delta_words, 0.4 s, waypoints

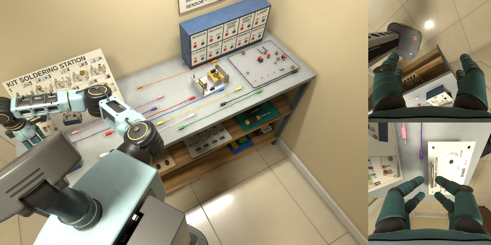R -628 824 458, 0 100 0, 52 0 -86, 20, tips 19 -18 131, 19 18 131, -19 18 131, -19 -18 131. L -572 748 16, 0 100 0, -99 0 13, 112, tips 19 66 131, 19 -66 131, -19 -66 131, -19 66 131. Base. Camera 963, -4 84 54, 100 5 0

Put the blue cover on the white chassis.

R right 8 down 60 near 4 tipaway 0 close 1t500500500i500500500m500500500r500500500 L right 1 tipaway 0 B500500500
